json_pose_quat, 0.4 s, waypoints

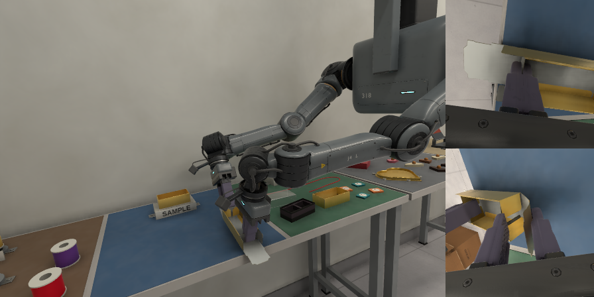R 663 -101 70, 6 51 -86, -1 -86 -51, 30. L 664 29 32, 5 -21 -98, -1 -98 21, 0. Base. Camera 901 519 377, -35 -92 -19, -92 38 -10
{"right": {"position": [0.663, -0.101, 0.070], "rotation": [0.264, -0.964, 0.013, -0.027], "gripper": 0.030}, "left": {"position": [0.664, 0.029, 0.032], "rotation": [0.108, 0.994, -0.003, 0.025], "gripper": 0.000}, "base": [0.000, 0.000, 0.000]}

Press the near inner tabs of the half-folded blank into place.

{"right": {"position": [0.663, -0.093, 0.051], "rotation": [0.242, -0.970, 0.012, -0.026]}, "left": {"position": [0.664, 0.024, 0.024], "rotation": [0.002, 1.000, -0.006, 0.026]}}
